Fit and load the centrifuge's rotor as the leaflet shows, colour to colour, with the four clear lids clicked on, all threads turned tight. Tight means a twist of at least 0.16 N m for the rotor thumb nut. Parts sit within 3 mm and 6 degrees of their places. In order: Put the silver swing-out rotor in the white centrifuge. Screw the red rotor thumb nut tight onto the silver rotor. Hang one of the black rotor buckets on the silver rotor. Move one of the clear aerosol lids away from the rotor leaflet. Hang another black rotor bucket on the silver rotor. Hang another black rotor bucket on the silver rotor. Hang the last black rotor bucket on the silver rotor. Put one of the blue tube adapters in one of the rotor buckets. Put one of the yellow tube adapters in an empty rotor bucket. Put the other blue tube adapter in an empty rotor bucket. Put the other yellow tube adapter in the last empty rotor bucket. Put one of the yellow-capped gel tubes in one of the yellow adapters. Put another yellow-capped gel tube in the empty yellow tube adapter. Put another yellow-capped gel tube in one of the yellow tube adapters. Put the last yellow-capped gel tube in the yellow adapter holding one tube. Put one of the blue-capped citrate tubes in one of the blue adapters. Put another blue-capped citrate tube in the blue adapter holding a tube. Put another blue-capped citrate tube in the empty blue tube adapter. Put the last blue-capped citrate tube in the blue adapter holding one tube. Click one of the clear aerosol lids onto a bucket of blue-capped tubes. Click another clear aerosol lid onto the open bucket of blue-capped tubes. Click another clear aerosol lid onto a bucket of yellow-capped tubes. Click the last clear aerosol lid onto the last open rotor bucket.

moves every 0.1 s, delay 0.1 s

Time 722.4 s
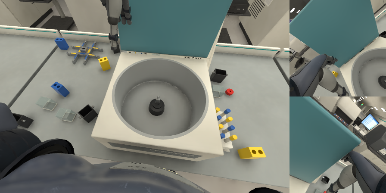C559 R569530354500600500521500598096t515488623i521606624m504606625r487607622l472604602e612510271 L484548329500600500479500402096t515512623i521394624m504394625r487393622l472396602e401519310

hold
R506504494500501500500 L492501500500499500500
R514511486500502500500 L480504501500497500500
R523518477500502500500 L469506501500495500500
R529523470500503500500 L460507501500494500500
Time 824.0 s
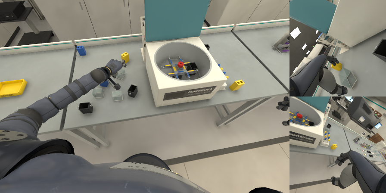C559 R620598291500600500536500593043t515518625i524576625m507576625r490540566l479539560e630563190 L460648388495586550440537430080t515501624i523406625m506406625r490460566l478460559e396604287

L500499500
hold
hold
hold
L503493497498504500500t500493500i500505500m500508500
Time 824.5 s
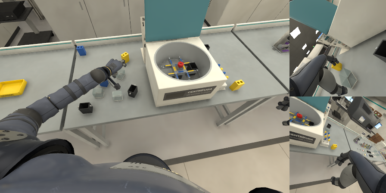C559 R620598291500600500536500593043t515518625i524576625m507576625r490540566l479539560e630563190 L460648388495586550440537430080t515501624i523406625m506406625r490460566l478460559e396604287

L506486493497508500500t500490500m500510500
L508481490496510500500t500495500i500505500m500505500
L510479487494512500500t500496500i500505500m500504500
L510478487494513500500t500501500i500501500m500501500
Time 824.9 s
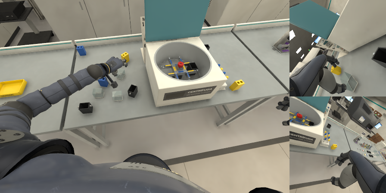C559 R620598291500600500536500593043t515518625i524576625m507576625r490540566l479539560e630563190 L463641385500589546431534436066t515493624i523412625m506414625r490460566l478460559e392596290

L510479487494514500500t500495500i500502500m500503500r500500499
L510481486494514501500t500498500i500503500m500501500r500500501
L509482486494514501500t500495500m500503500r500500499
L509486486494514501500t500500499m500499500r500500501
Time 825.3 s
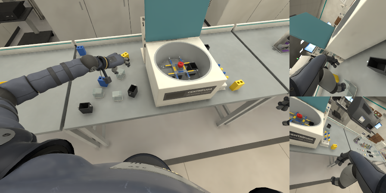C559 R620598291500600500536500593043t515518625i524576625m507576625r490540566l479539560e630563190 L468633378508592537419528448060t515490624i523415625m506416625r490460566l478460559e386582295

L510489486494514502500t500501500m500499500
L510492484494514502500
L510493484494514502500e501491506
L509496484495514502500
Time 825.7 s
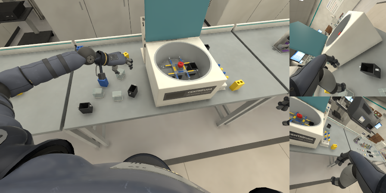C559 R620598291500600500536500593043t515518625i524576625m507576625r490540566l479539560e630563190 L472628371512595527409522465060t515491624i523416625m506416625r490460567l478460559e385576298

L509497485495514502500
L508499485495514503500
L508499486495514503500
L508501487496514503500
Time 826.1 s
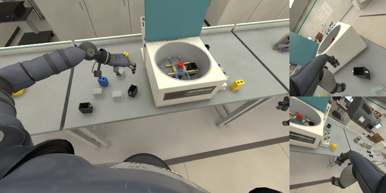C559 R620598291500600500536500593043t515518625i524576625m507576625r490540566l479539560e630563190 L476627364513598518403516484060t515491624i523416625m506416625r490460567l478460559e387574301

L507503489496514503500
L506504490496514504500
L506505492496514504500
L506506494496514504500
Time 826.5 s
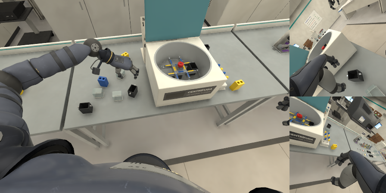C559 R620598291500600500536500593043t515518625i524576625m507576625r490540566l479539560e630563190 L479629359511599509401510504060t515491624i523416625m506416625r490460567l478460559e391576305

L505508495497514505500
L504509495497514505500
L504509495497513505500
L504509496497512505500
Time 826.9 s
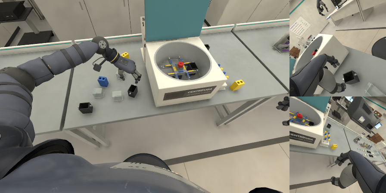C559 R620598291500600500536500593043t515518625i524576625m507576625r490540566l479539560e630563190 L480632356505600502403504525060t515491624i523416625m506416625r490460567l478460559e398578310

L503510497498511504500
L502515498499507502500
L501518499e505504502
L500513500
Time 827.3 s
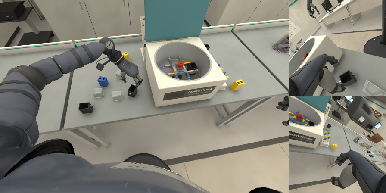C559 R620598291500600500536500593043t515518625i524576625m507576625r490540566l479539560e630563190 L481638355501600500407501538060t515491624i523416625m506416625r490460567l478460559e404580313

L499505501
hold
hold
hold
L501512503500501501500
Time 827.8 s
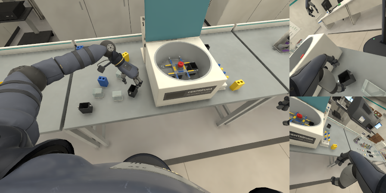C559 R620598291500600500536500593043t515518625i524576625m507576625r490540566l479539560e630563190 L481640355501600500407501537060t515491624i523416625m506416625r490460567l478460559e405580314

L502524505501502501500
L502526503
L500521502500501500500
L500517500
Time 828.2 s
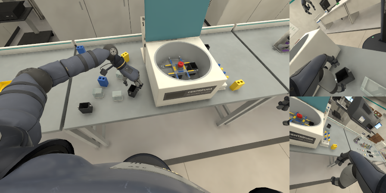C559 R620598291500600500536500593043t515518625i524576625m507576625r490540566l479539560e630563190 L482648357500600500408500539060t515491624i523416625m506416625r490460567l478460559e408583314

L500513500
L500507500
L500504500
hold
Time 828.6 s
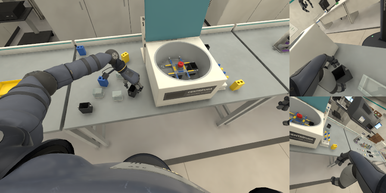C559 R620598291500600500536500593043t515518625i524576625m507576625r490540566l479539560e630563190 L482654357500600500408500540060t515491624i523416625m506416625r490460567l478460559e410586314

hold
hold
Lt500492500i500508500m500508500
L499501500t500488500i500512500m500512500
Lt500488500i500512500m500512500
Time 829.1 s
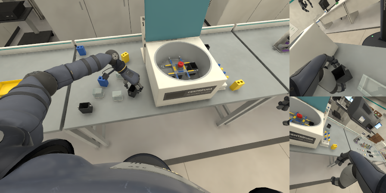C559 R620598291500600500536500593043t515518625i524576625m507576625r490540566l479539560e630563190 L482654357500600500408500540051t515487625i523421625m506420625r490460567l478460559e410586314

Lt500490500i500511500m500511500
Lt500498500i501500500m500505500
Lt501491498i500503499m500504498r500500498
L500500500t502479495i499508498m500508497r500500497l500500498
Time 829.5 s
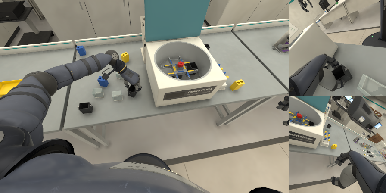C559 R620598291500600500536500593043t515518625i524576625m507576625r490540566l479539560e630563191 L482654357500600500408500540037t515481625i524429626m506429626r490460567l478460559e410586314

Lt502471491i498513496m499512494r500500497l501500497
Lt502473492i498514497m499513495r500500497
Lt502472491i498516496m499515494r500500497l501499498
L500498500m500515495r500500497l500500498
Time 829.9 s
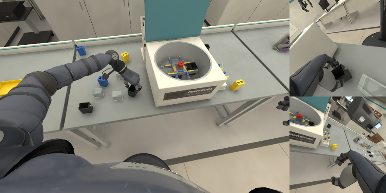C559 R620598291500600500536500593043t515518625i524576625m507576625r490540566l479539560e630563190 L482655357500600500408500540034t515478624i523429625m506429625r490460563l479460557e410587313

L500491500i499516496r500500497l500500498
L500481500
L500469500r500499497l500499498
L500459500e490481503
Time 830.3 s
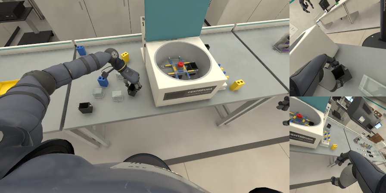C559 R620598291500600500536500593043t515518625i524576625m507576625r490540566l479539560e630563190 L482651357500600500408500540034t515478624i524429625m507429625r490460560l479460554e409585314

L500451500e489476504
L501447500500499500500r499499498l500499498
L504445501500498500500
L508446502499497499500
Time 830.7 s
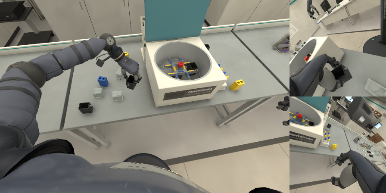C559 R620598291500600500536500593043t515518625i524576625m507576625r490540566l479539560e630563190 L482630357500600501408499539034t515478624i524429625m507429625r490459557l478459552e405576315

L516450505499493499500r500498499
L526455507500489500500e512482512
L535465511500485501500e518483514
L541474514500482500500e525486516
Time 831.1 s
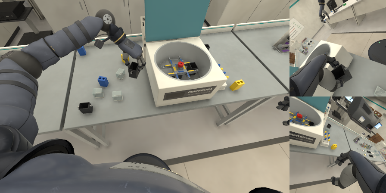C559 R620598291500600500536500593043t515518625i524576625m507576625r490540566l479539560e630563190 L489608359500600500404500529034t515478624i524429625m507429625r490457556l478458551e407568319

L542481519500481500500
L541486522500482500500
L543492524500484499500
L546498525501485499500
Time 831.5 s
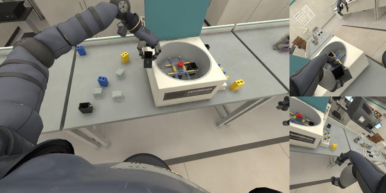C559 R620598291500600500536500593043t515518625i524576625m507576625r490540566l479539560e630563190 L507599367499600500400499502034t515478624i524429625m507429625r490457556l478458551e420563326

L545510524501488500500
L540522520501491500500
L525534512501494500500e525511501
L509540505e511514499
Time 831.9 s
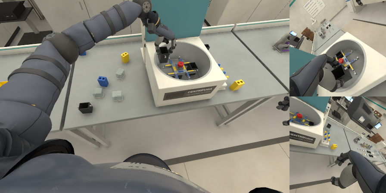C559 R620598291500600500536500593043t515518625i524576625m507576625r490540566l479539560e630563190 L526603377500600500401500484034t515478624i524429625m507429625r490457556l478458551e438563330

L500536502
L498526500
L500514499
L501506499
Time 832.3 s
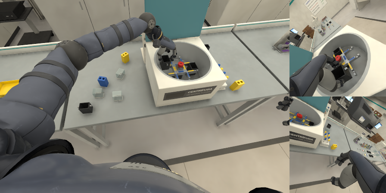C559 R620598291500600500536500593043t515518625i524576625m507576625r490540566l479539560e630563190 L529618378500600500402500482034t515478624i524429625m507429625r490457556l478458551e442570329

hold
hold
Lt504471491
hold
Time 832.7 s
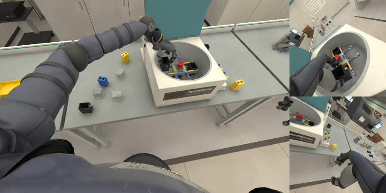C559 R620598291500600500536500593043t515518625i524576625m507576625r490540566l479539560e630563190 L529619378500600501402500482034t515478624i524429625m507429625r490457556l478458551e441570329

L500500500
L502501500499500500500
L503503500
L504503500498500499500
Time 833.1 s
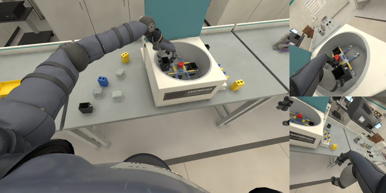C559 R620598291500600500536500593043t515518625i524576625m507576625r490540566l479539560e630563190 L529619378500600500402500482034t516479624i524429625m507429625r490457556l478458551e442570329

L503503500
L502504500
L500505500
L500505500
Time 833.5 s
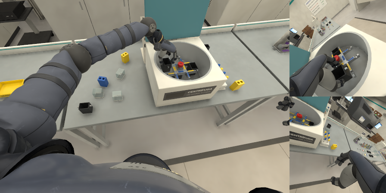C559 R620598291500600500536500593043t515518625i524576625m507576625r490540566l479539560e630563190 L530621378501600498402500482034t516479624i524429625m507430625r490457556l478458551e444571328

L500505500
L500505500
L500505500
L500505500
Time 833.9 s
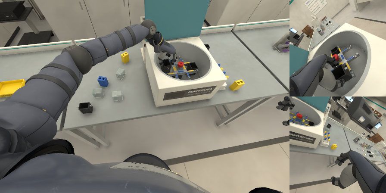C559 R620598291500600500536500593043t515518625i524576625m507576625r490540566l479539560e630563190 L531624378501600498402500482034t516479624i524429625m507430625r490457556l478458551e444573328

L500505500t502471491
L499505500
L499505500
L500505500
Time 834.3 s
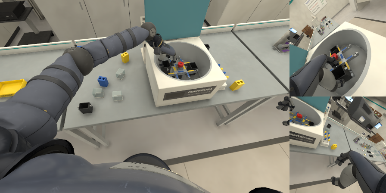C559 R620598291500600500536500593043t515518625i524576625m507576625r490540566l479539560e630563190 L531626378501600498402500482034t516479624i524429625m507429625r490457556l478458551e445574328

L500504499
L500504499
L500505500
L500505500
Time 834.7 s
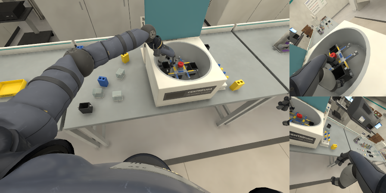C559 R620598291500600500536500593043t515518625i524576625m507576625r490540566l479539560e630563190 L530629378501600498402500482034t516479624i524429625m507429625r490457556l478458551e445575327

L500505500
L499505500
L499505500
L500505500
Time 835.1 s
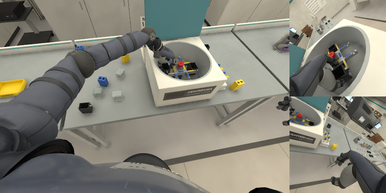C559 R620598291500600500536500593043t515518625i524576625m507576625r490540566l479539560e630563190 L531631378501600498402500482034t516479624i524429625m507429625r490457556l478458551e445576327

L500505500
L500504500
L500504499
L500504499
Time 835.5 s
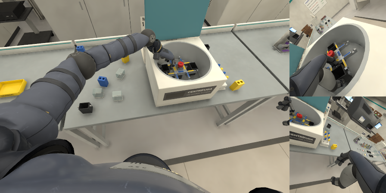C559 R620598291500600500536500593043t515518625i524576625m507576625r490540566l479539560e630563190 L530633378501600498402500482034t516479624i524429625m507429625r490457556l478458551e446577327

L500505500
L500505500
L500505500
L499506500
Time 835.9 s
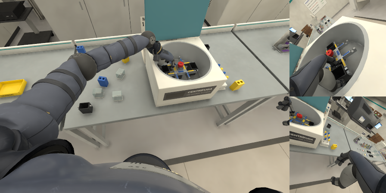C559 R620598291500600500536500593043t515518625i524576625m507576625r490540566l479539560e630563190 L531635378501600498402500482034t515478624i524429625m507429625r490457556l478458551e446578326

L499506500
hold
hold
hold
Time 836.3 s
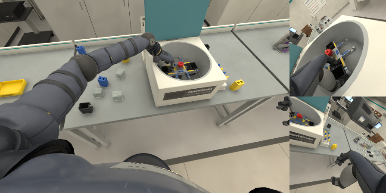C559 R620598291500600500536500593043t515518625i524576625m507576625r490540566l479539560e630563191 L531637378501600498402501482034t515478624i524429625m507429625r490457556l478458551e447579326

L499500500t501485497i499508498m500507498
L499499500t500499500i500500501m500501500
L499497500t500501500i500499500m500499500
L500495500t500503500i500498500m500498500
L500487500t500503499i500497499m500497499
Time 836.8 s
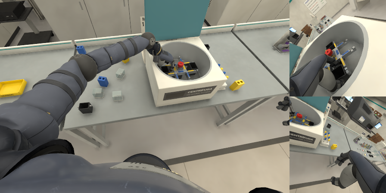C559 R620598291500600500536500593043t515518625i524576625m507576625r490540566l479539560e630563190 L530636378501600498402500482038t515480624i524428626m507427626r490457556l478458551e447579326

L500477500t500507500i500493500m500493500r500501502l500501501e496486505
L502467500500498501500t500509500i500490500m500490500r500504503l500500503
L504458500500494502500r500501505l500501503
L502452498500490503500m499496500r500501504l501502506
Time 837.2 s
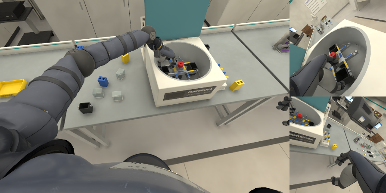C559 R620598291500600500536500593043t515518625i524576625m507576625r490540566l479539560e630563190 L531627378500600498402500481052t515487624i524420626m507420625r490459557l478459552e445574328

L497450495501487503500r500499505
L484455488501485501500r500501505l500500503e471474503
L469463482500484500500r500501503l500500502e458477499
L459475478500484499500r500500502
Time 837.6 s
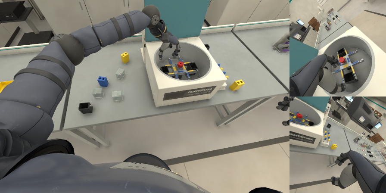C559 R620598291499600500536500593043t515518625i524576625m507576625r490540566l479539560e630563190 L528607376497600499407497463059t515491624i524416625m506416625r490459564l478461558e437562330

L454485477500484499500r500500501
L451493477499484499500
L451498478499484500500
L451503479499484500500
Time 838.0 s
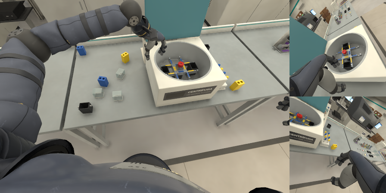C559 R620598291500600500536500593043t515518625i524576625m507576625r490540566l479539560e630563190 L509598366499600500419499441060t515491624i524416625m506416625r490460566l478461559e415558325

L450506480499484500500e456499474
L450509480499485500500e458498471
L450510480499487500500e460498468
L451510481499488500500
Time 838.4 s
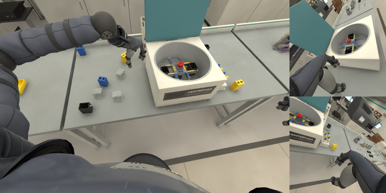C559 R620598291500600500536500593043t515518625i524576625m507576625r490540566l479539560e630563190 L487601357499600499436499424060t515491624i524416625m506416625r490460566l478461559e395558313

L451510481499487500500
L451511481500486500500
L451512481501485500500
L451514481501485500500
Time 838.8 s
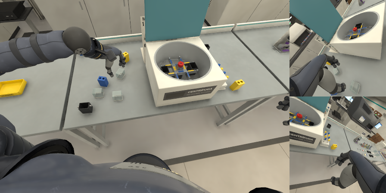C559 R620598291500600500536500593043t515518625i524576625m507576625r490540566l479539560e630563190 L466605349500600499452499412060t515491624i524416625m506416625r490460566l478461559e379557296

L451516482500485501500
L453517482500486501500
L454518481500487500500
L454520480500487500500
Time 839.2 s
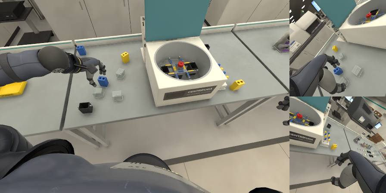C559 R620598291500600500536500593043t515518625i524576625m507576625r490540566l479539560e630563191 L444612341500600500473500404060t515491624i524416625m506416625r490460566l478461559e368553276

L455522479500486500500
L457525480500485500500
L461529482499484500500
L471534487499486500500
